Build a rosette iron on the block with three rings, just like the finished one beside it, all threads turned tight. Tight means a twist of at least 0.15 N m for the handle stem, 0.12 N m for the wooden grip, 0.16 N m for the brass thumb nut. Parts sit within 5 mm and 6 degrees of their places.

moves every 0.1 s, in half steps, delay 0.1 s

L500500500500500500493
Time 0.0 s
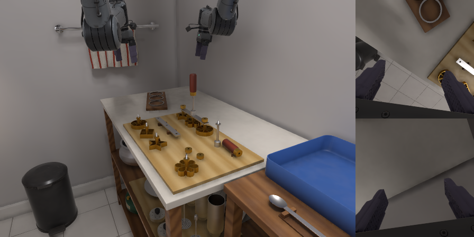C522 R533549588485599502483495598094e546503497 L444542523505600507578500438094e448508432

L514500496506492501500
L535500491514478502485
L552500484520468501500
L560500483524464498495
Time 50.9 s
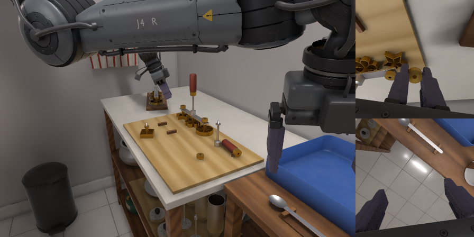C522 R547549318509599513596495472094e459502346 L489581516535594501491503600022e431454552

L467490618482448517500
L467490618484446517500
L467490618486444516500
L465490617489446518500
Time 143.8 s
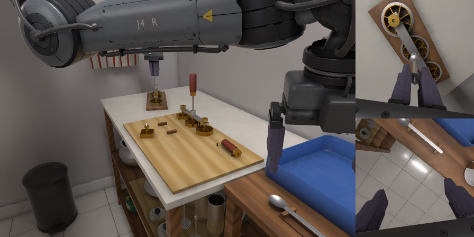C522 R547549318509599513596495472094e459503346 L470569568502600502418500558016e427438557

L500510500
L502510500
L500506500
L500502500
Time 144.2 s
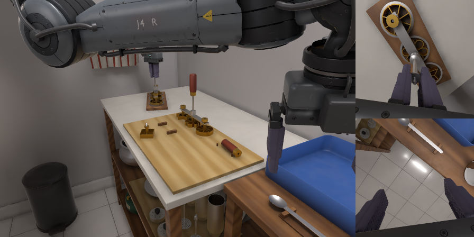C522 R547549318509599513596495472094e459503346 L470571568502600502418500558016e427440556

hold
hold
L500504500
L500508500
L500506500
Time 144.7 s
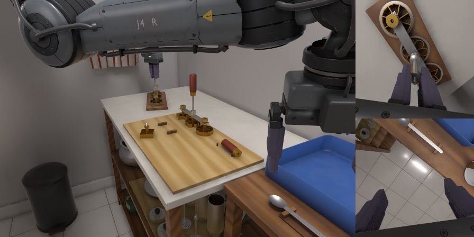C522 R547549318509599513596495472094e459503346 L470572568502600502418500558016e427440556

L498506498500508500500
L498506498500546502500
L498506498503586504500
L498506498503602504500
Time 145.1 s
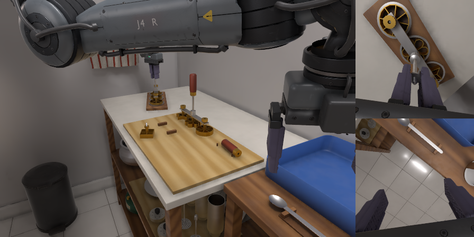C522 R547549318509599513596495472094e459503346 L471572568502600502428500569016e427441556

L498504498503606504500
L498504498503606504500
L498504500503606504500
L498504500502608502500
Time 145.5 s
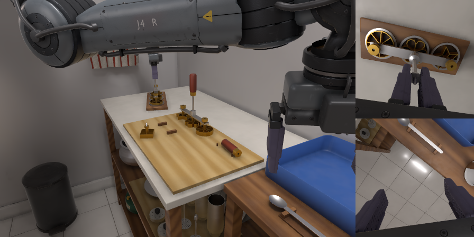C522 R547549318509599513596495472094e459503346 L471572568502600502498498600016e428441556

L498504500502608502500
L498504500504606501500
L500504500504606501500
L500504500505608503500
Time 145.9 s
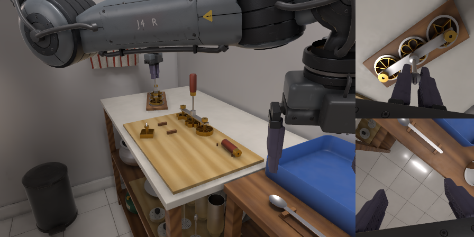C522 R547549318509599513596495472094e459503346 L471572568502600502571497570016e428440556

L500504500505608503500
L500504500502606502500
L500504500500606502500
L500504500503608504500
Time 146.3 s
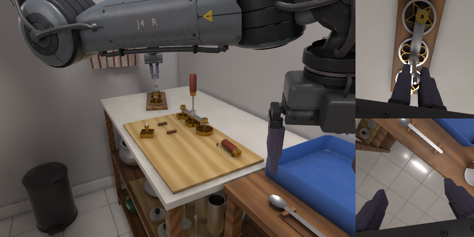C522 R547549318509599513596495472094e459503346 L471572568502600502600498497016e428440556

L500504498505608503500
L500504498503606504500
L500504500503606504500
L500504498503608504500
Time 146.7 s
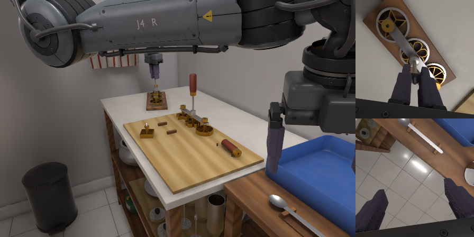C522 R547549318509599513596495472094e459503346 L471572568502600502567500425016e429440556

L500504498502608502500
L500504498502606502500
L500504498503606504500
L500502498503608504500
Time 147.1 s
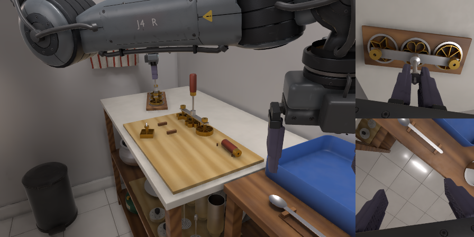C522 R547549318509599513596495472094e459503346 L470572568502600502492502400016e429440556

L500502498502608502500
L500504498502606502500
L500502498502598502500
L500502498502560502500
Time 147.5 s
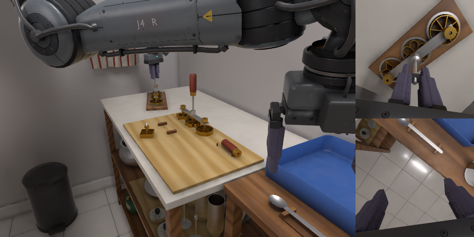C522 R547549318509599513596495472094e459503346 L470572568502600502422503438016e429440556

L500502498500520502500
L500502498500504500500
hold
hold
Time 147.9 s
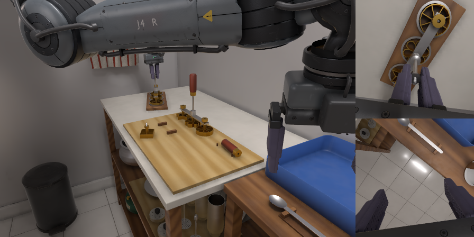C522 R547549318509599513596495472094e459503346 L470572568502600502408503461016e429440556

L500504498500500500510
hold
hold
hold
hold
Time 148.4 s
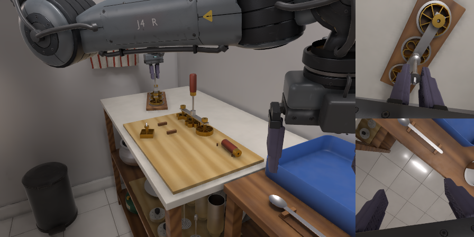C522 R547549318509599513596495472094e459503346 L470573568502600502408503461026e429440556

hold
L500498502500492500500
L500498502500452500500
L500500502498412498500
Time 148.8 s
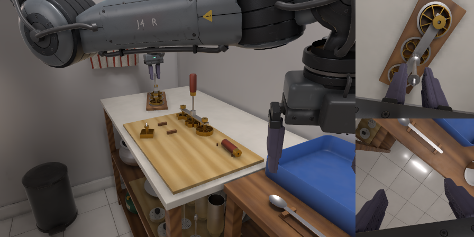C522 R547549318509599513596495472094e459503346 L470573568502600502411503455026e429440556

L500498500497396496500
L500496500500392498500
L500496500498390498500
L500498498497390496500
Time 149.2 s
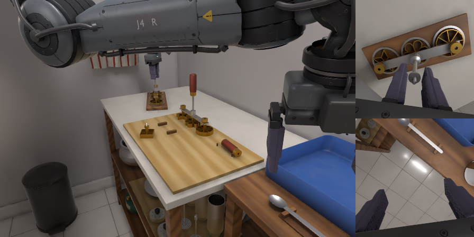C522 R547549318509599513596495472094e459503346 L471572568502600503470503405026e429440556

L498500500500392498500
L500500500498392498500
L502500500497392496500
L500500502500392498500
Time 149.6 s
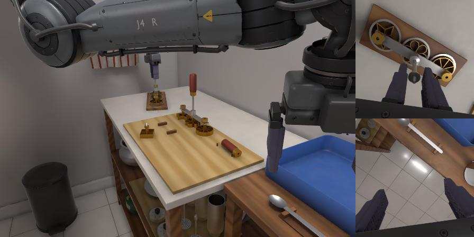C522 R547549318509599513596495472094e459503346 L470572568502600502551501414026e428440556

L500500500498392498500
L500500498497390496500
L500500500500390498500
L498500500498392498500
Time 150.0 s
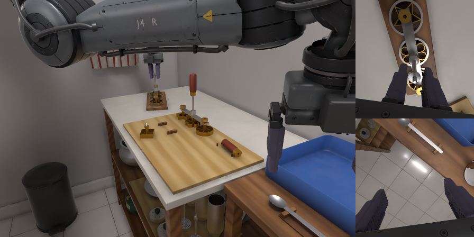C522 R547549318509599513596495472094e459503346 L470572568502600502598499480026e428440556

L502500500497392496500
L500500502498392498500
L500500500498392498500
L500500500500390498500
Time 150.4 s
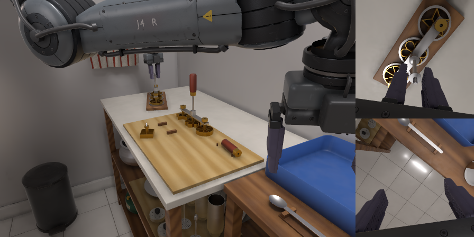C522 R547549318509599513596495472094e459503346 L470572568502600502581498559026e428441556

L500500500500390498500
L500500500497392496500
L500500500497392496500
L500500500498392498500
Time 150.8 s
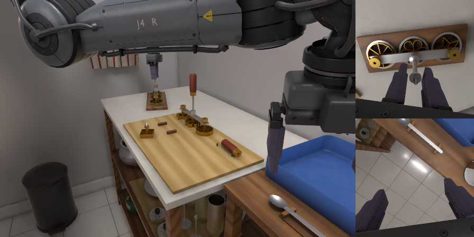C522 R547549318509599513596495472094e459503346 L470572568502600502510498599026e427441556

L500500500498392498500e502498500
L500500500498392498500
L502500500499390496500
L498500500500398498474
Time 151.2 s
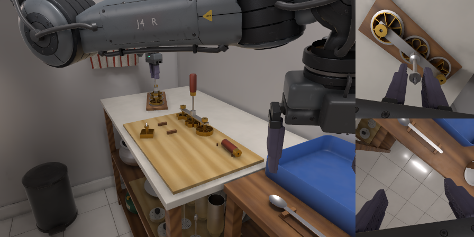C522 R547549318509599513596495472094e459503346 L471572568502600502433499575026e427441556

L500500500498438498500
L502500500500478498500
hold
hold
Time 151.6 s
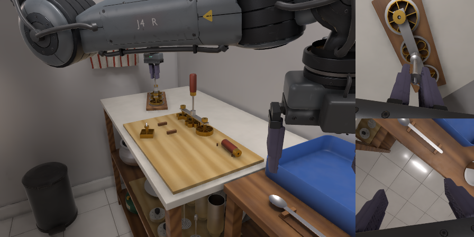C522 R547549318509599513596495472094e459503346 L471572568502600503410501544017e427441556

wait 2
L500504500
L500508500500508502500
L500508500500546502500
L500508498500588502500
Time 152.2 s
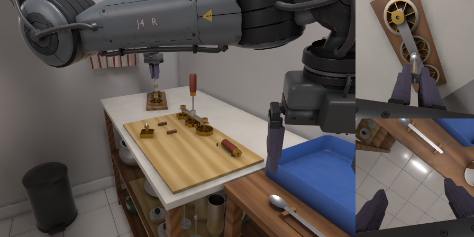C522 R547549318509599513596495472094e459503346 L471572568502600502413500550017e427441556

L500508498502606502500
L500508500503610504500
L500508500503610504500
L500508498502610502500
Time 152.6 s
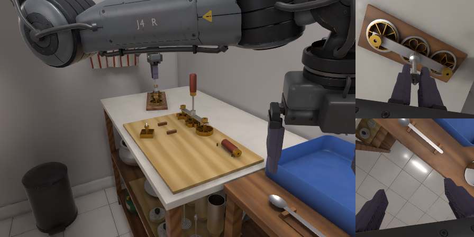C522 R547549318509599513596495472094e459503346 L470572568502600502485498599017e428441556

L500508498502610502500
L500508498503612504500
L500506498503612504500
L500506498502610502500
